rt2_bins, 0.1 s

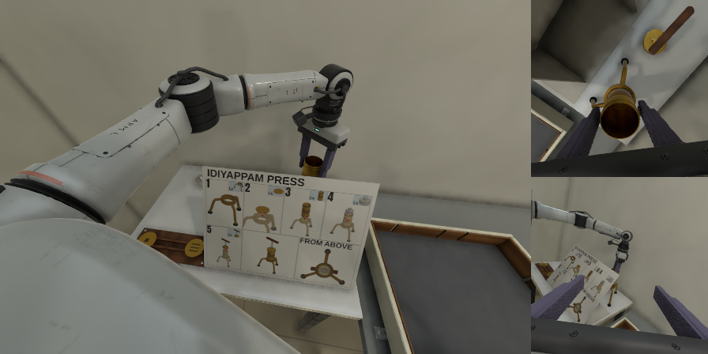R 328 -312 1178, 49 86 -15, 87 -47 17, 128. L 583 119 973, 0 0 -100, 38 93 0, 70. Base. Head 30 45. Camera 141 40 1356, 62 35 -70, 49 -87 0

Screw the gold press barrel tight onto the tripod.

0 128 128 128 128 128 128 0 128 128 128 128 128 167 117 128 128 128 128 128
